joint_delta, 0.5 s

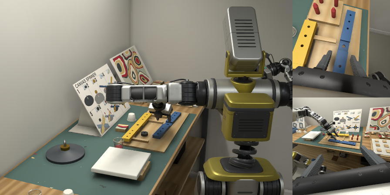R joints 46 38 -18 94 -67 87 -57, 465 -139 275, 0 94 -34, 99 4 11, 110. L joints 64 86 -86 129 -125 42 33, 407 290 69, 53 -22 -82, -39 -92 0, 55. Torso joints 388. Base. Camera -1421 424 877, 94 -2 -35, -2 -100 1

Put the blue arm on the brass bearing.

L479472489480463482515500 B500500500
